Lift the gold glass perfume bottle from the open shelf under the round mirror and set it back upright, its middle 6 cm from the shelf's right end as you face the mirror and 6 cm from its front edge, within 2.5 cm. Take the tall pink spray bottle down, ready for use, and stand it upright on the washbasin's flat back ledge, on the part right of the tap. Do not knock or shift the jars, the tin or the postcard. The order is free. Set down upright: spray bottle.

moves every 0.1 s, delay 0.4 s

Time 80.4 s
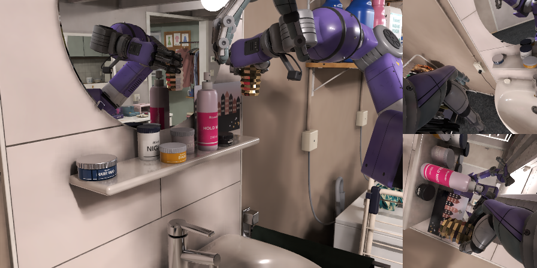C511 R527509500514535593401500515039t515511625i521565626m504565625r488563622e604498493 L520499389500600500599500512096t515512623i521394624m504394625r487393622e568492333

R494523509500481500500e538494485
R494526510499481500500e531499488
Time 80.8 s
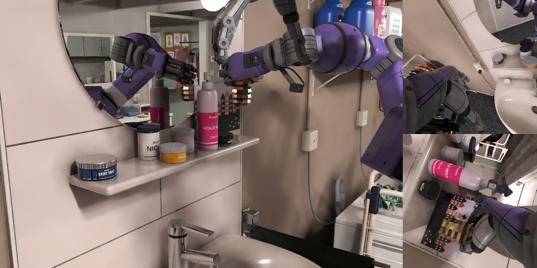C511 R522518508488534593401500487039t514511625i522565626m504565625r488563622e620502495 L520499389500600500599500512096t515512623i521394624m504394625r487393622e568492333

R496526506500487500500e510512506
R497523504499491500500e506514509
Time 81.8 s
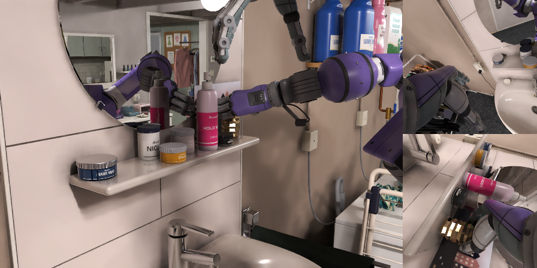C511 R517539513456535583412500453039t514511625i522565626m504565625r488563622e632509497 L520499389500600500599500512096t515512623i521394624m504394625r487393622e568492333

Rt501500500i500500501m500499500r500499500
Rt500499500i500501500m500501500r500501500
Rt499499500i500501500m500502500r500502500
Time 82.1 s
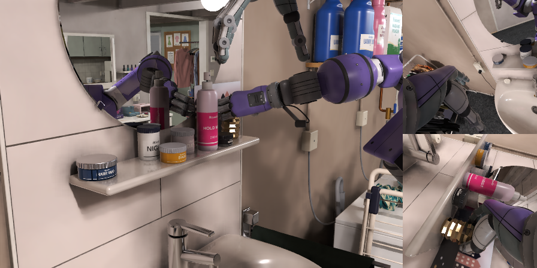C511 R517539513457535583411500454039t514511625i522565626m504565625r488563622e631510498 L520499389500600500599500512096t515512623i521394624m504394625r487393622e568492333

Rt499499500i500502500m500503500r500503500
Rt499498500i500503500m500503500r500503500
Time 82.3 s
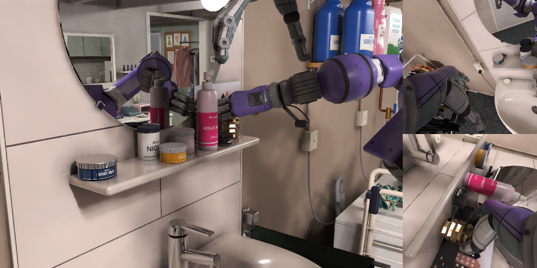C511 R517539513457535583411500454041t515510625i521566626m504565626r487563622e631510497 L520499389500600500599500512096t515512623i521394624m504394625r487393622e568492333

Rt500494500i500512500m500512500r500510500
Rt500491500i500518500m500516500r500518500
Rt501494499i500516499m500516499
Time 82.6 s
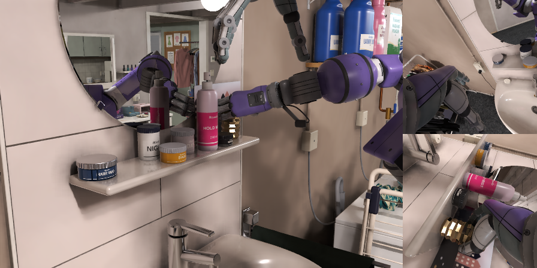C511 R517539513457535583411500454044t515508625i521567626m504567626r487565622e631510497 L520499389500600500599500512096t515512623i521394624m504394625r487393622e568492333

Rt500499499r500513500
Rt500503500
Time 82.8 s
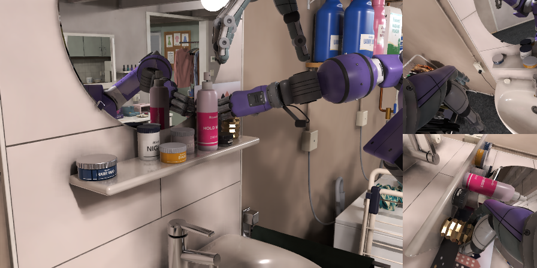C511 R517539513457535583411500454047t514507625i521569626m504569626r487567622e631510497 L520499389500600500599500512096t515512623i521394624m504394625r487393622e568492333

Rt500505500
hold
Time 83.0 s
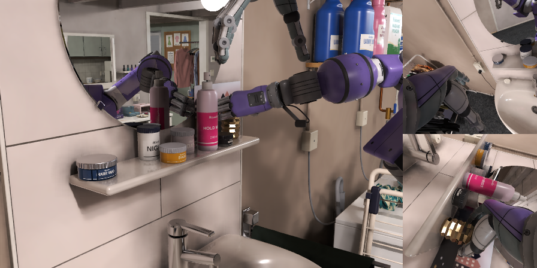C511 R517539513457535583411500454065t514501625i521582626m504581626r487579622e631510497 L520499389500600500599500512096t515512623i521394624m504394625r487393622e568492333

hold
hold
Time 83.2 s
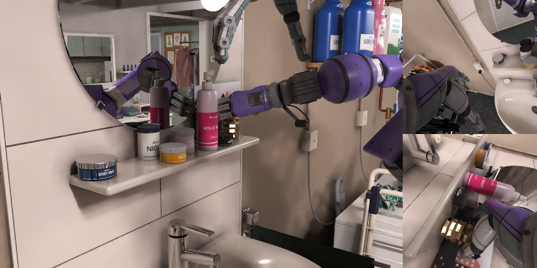C511 R517539513457535583411500454070t515501624i521587625m504586625r487586622e631510497 L520499389500600500599500512096t515512623i521394624m504394625r487393622e568492333

Rt500501500
hold
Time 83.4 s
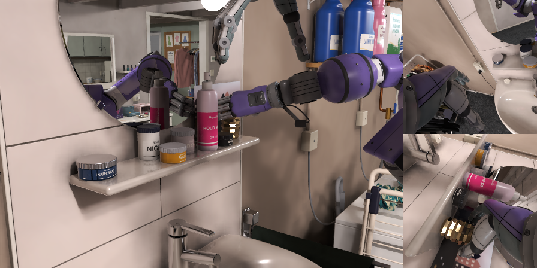C511 R517539513457535583411500454066t515506624i521587625m504587625r487588622e631510497 L520499389500600500599500512096t515512623i521394624m504394625r487393622e568492333

R503498496t500496500i500504500m500504500r500504500
R507495489t500496500
R511489481498502501500
R514484476494505503500e510492489
R515481480489509505500e507501497
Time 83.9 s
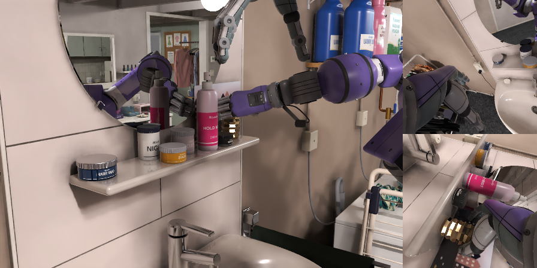C511 R517539512457535583411500454067t515506624i521588625m504588625r487588622e632510497 L520499389500600500599500512096t515512623i521394624m504394625r487393622e568492333

R511482491484513507500e499513510
R506484501479516510500e491514515
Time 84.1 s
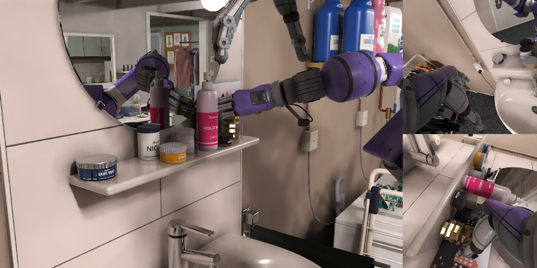C511 R520537509457536583411499455073t515503624i522591625m504591625r487591622e634508495 L520499389500600500599500512096t515512623i521394624m504394625r487393622e568492333

R502485508475520514500e487507512
R499485511474522517500
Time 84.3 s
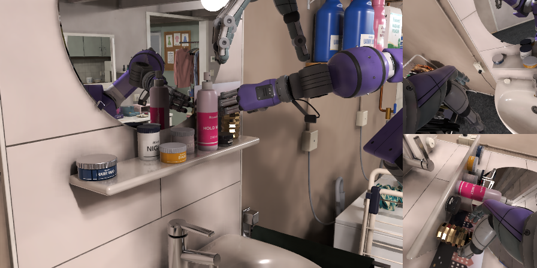C511 R523533504461540583408493460073t515502624i522591625m504591625r487591622e635508494 L520499389500600500599500513096t515512623i521394624m504394625r487393622e568492333

R498488511474522519500
R498489512475522520500
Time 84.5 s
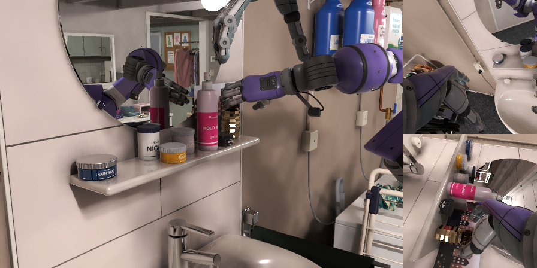C511 R525531503466547581406485469073t515502624i522591625m504591625r487591622e635509495 L520499389500600500599500513096t515512623i521394624m504394625r487393622e568492333

R498490513475522521500
R498491513476522522500
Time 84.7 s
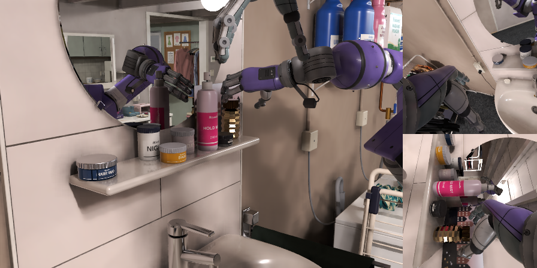C511 R525527506473562574406466494073t515502624i522591625m504591625r487591622e631511499 L520499389500600500599500512096t515512623i521394624m504394625r487393622e568492333

R498491512477522523500
R498492510479523524500
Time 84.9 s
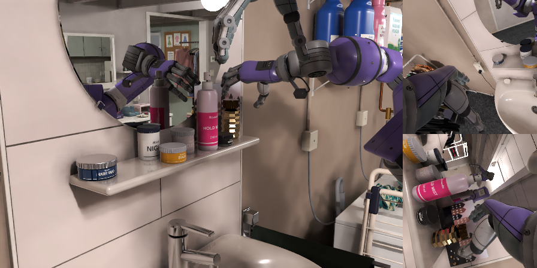C511 R525526508475571565413454516073t515502624i522591625m504591625r487591622e628511500 L520499389500600500599500512096t515512623i521394624m504394625r487393622e568492333

R498493506481523525500
R499494501482523526500
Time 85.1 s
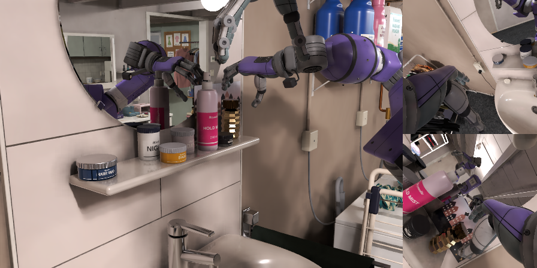C511 R524524510473577558422448533073t515502624i522591625m504591625r487591622e627512501 L520499389500600500599500512096t515512623i521394624m504394625r487393622e568492333

R499495495484523527500e485490496
R499497486487522525500e482484492
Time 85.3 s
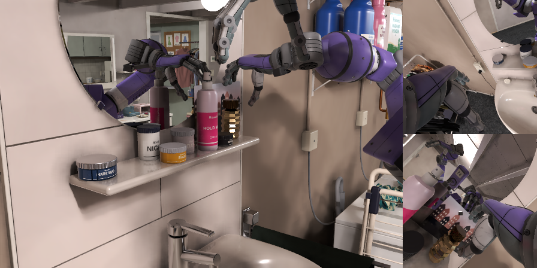C511 R524522512467582548443443559073t515502624i522591625m504591625r487591622e623512502 L520499389500600500599500513096t515512623i521394624m504394625r487393622e568492333

R500498476492518520500
R500500465495515518500
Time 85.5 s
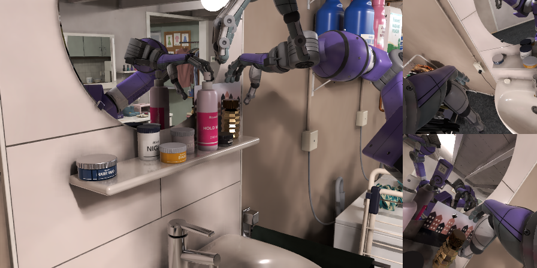C511 R523521513459581543465443575073t515502624i522591625m504591625r487591622e620511502 L520499389500600500599500512096t515512623i521394624m504394625r487393622e568492333

R500503453495514519500
R499506448492511523500
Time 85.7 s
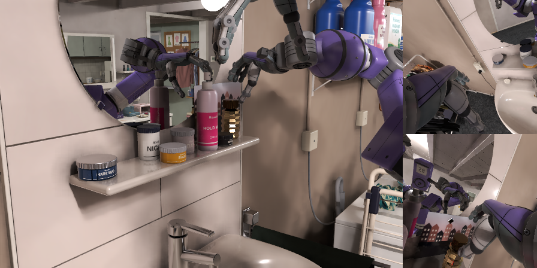C511 R523520511453578542484446583073t515502624i522591625m504591625r487591622e618510502 L520499389500600500599500513096t515512623i521394624m504394625r487393622e568492333

R499507452488508529500
R499508459485506532500e481484483
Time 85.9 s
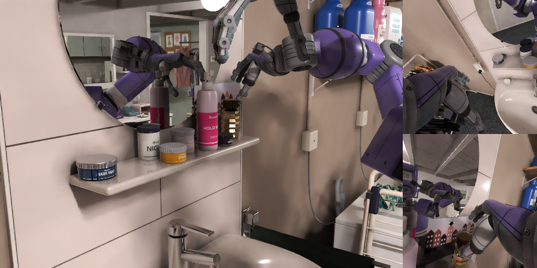C511 R523519503446572545506450586073t515502624i522591625m504591625r487591622e612503498 L520499389500600500599500513096t515512623i521394624m504394625r487393622e568492333

R499508469484505531500e489485483
R499506477485503526500e492490488
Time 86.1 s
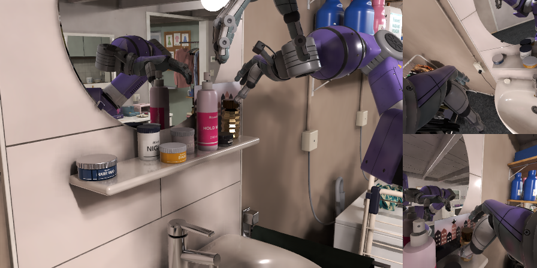C511 R523520495442566547518454587073t515502624i522591625m504591625r487591622e608500495 L520499389500600500599500512096t515512623i521394624m504394625r487393622e568492333

R499505484489502519500e494497495
R499503492493501511500e496500499
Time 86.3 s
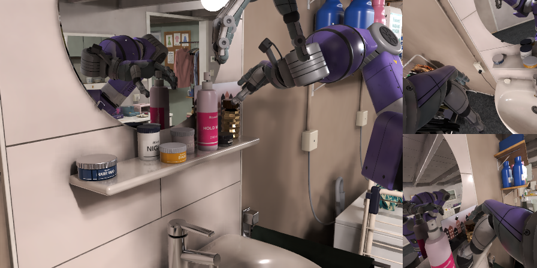C511 R522521483427553544534473590073t515502624i522591625m504591625r487591622e600495490 L520499389500600500599500513096t515512623i521394624m504394625r487393622e568492333

hold
R500499500499500501500
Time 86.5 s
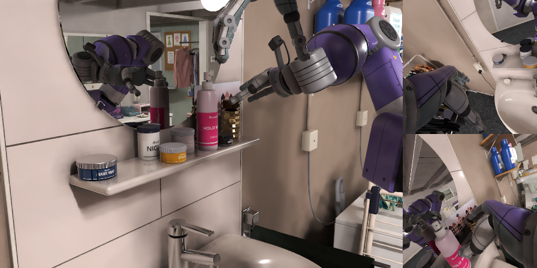C511 R521522478419542541540490591073t515502624i522591625m504591625r487591622e599492487 L520499389500600500599500512096t515512623i521394624m504394625r487393622e568492333

hold
hold
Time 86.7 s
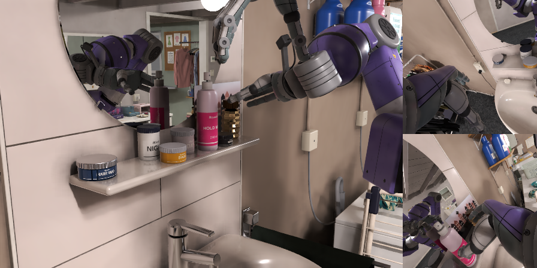C511 R521523476416537539542499591073t515502624i522591625m504591625r487591622e597492486 L520499389501600500599499513096t515512623i521394624m504394625r487393622e568492333

R494504502
R487508506
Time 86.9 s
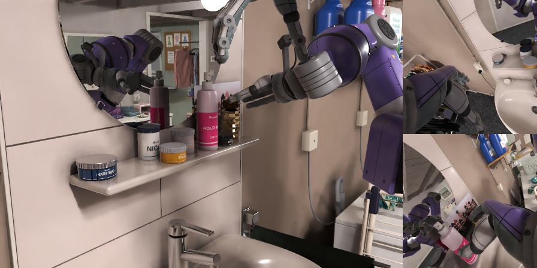C511 R521523476415536539542500591073t515502624i522591625m504591625r487591622e597492486 L520499389500600500599500512096t515512623i521394624m504394625r487393622e568492333

R477512510
R472513513
R472513513
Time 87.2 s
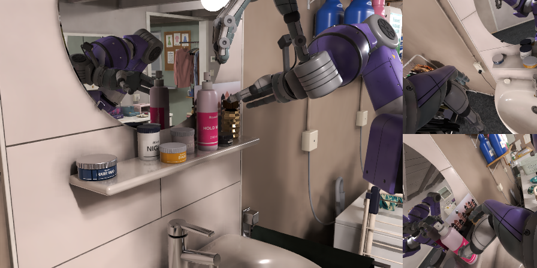C511 R521523476415536539542500591073t515502624i522591625m504591625r487591622e597492486 L520499389500600500599500512096t515512623i521394624m504394625r487393622e568492333

R476511511t500504500i499496500m500497500r500498500
R481508508t500506500i499497500m500498500r500496500
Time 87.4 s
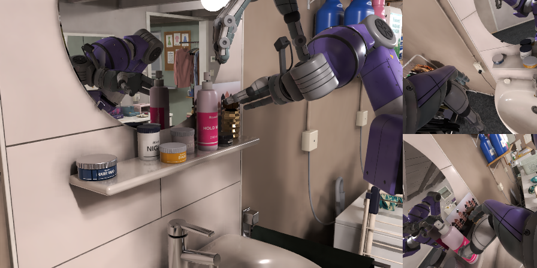C511 R518524477415536539542500591073t515502624i522591625m504591625r487591622e596492487 L520499389500600500599500512096t515512623i521394624m504394625r487393622e568492333

R487505506t501513500i500493500m500496500
R493503503t500503500i500498500m500499500
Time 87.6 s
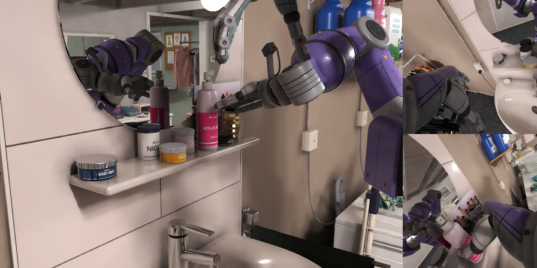C511 R511528480416536539542500591073t515502624i522591625m504591625r487591622e590494487 L520499389500600500599500512096t515512623i521394624m504394625r487393622e568492333

Rt500498500i501500500
Ri500502500
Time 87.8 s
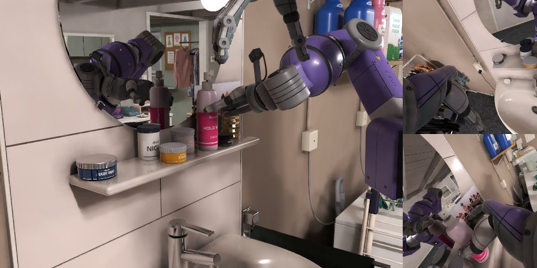C511 R507530482416536539542500591072t515503624i521590625m504590625r487591622e588494487 L520499389500600500599500512096t515512623i521394624m504394625r487393622e568492333

Rt500503500i500496500m500497500r500498500
Ri500494500m500495500r500496500
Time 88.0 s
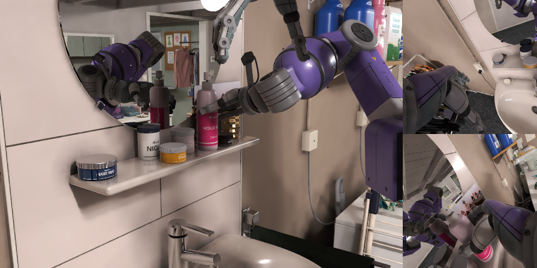C511 R503531483415536539542500591061t515511624i521586625m504588625r487588622e586495487 L520499389500600500599500513096t515512623i521394624m504394625r487393622e568492333

Rt500506500r500496500
Rt500505500i500495500m500495500r500495500
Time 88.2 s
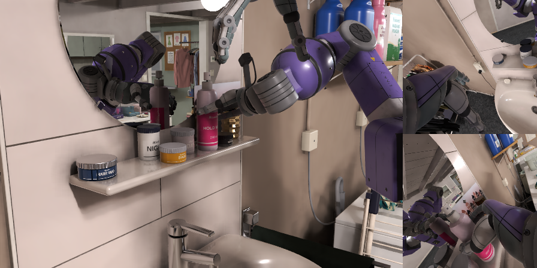C511 R503531484415536539542500591063t515509624i521586625m504588625r487588622e585495487 L520499389500600500599500513096t515512623i521394624m504394625r487393622e568492333

Rt500504500i500495500m500495500r500495500
R500500501t500499500i500495500r500495500
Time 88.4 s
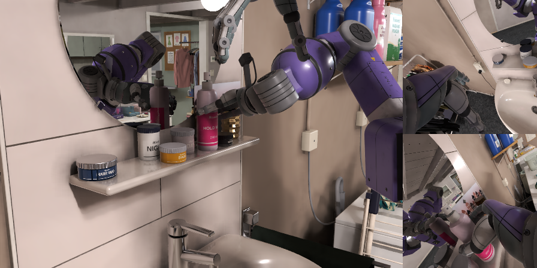C511 R503531483415536539542500591061t515509624i521584625m504586625r487587622e586495487 L520499389500600500599500512096t515512623i521394624m504394625r487393622e568492333

Ri500495500m500496500r500495500
Ri500495500m500496500r500495500
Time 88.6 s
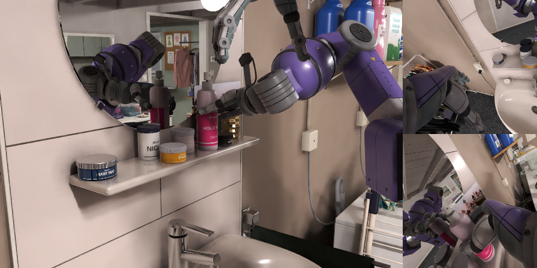C511 R503531483415536539542500591054t515513624i521581625m504583625r487584622e586495487 L520499389500600500599500512096t515512623i521394624m504394625r487393622e568492333

R500500500i500496500m500496500r500494499
Ri500501500m500496500r500494499
